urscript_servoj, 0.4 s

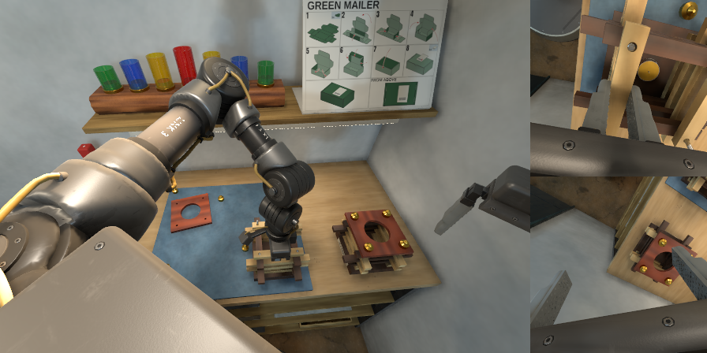R joints 146 20 -125 126 -49 36 -156, 404 -157 468, 0 0 -100, 19 98 0, 110. L joints 95 18 -124 126 -60 -15 140, 373 161 160, 0 0 -100, 80 59 0, 19. Torso joints 925. Base. Head 32 46. Camera 119 43 762, 59 37 -72, 53 -85 0
servoj([2.5554, 0.3429, -2.1819, 2.1953, -0.8567, 0.6238, -2.7229]) # right
rq_move(0) # right
servoj([1.6524, 0.3125, -2.1687, 2.2066, -1.0490, -0.2606, 2.4355]) # left
rq_move(211) # left
set_torso([0.925])
set_base([0.000, 0.000, 0.0000])
set_head([0.5547, 0.8000])

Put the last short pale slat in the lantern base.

servoj([1.6278, 0.3099, -2.1757, 2.1892, -1.0443, -0.2800, 2.4218]) # left
rq_move(230) # left
set_base([0.000, 0.000, -0.0004])
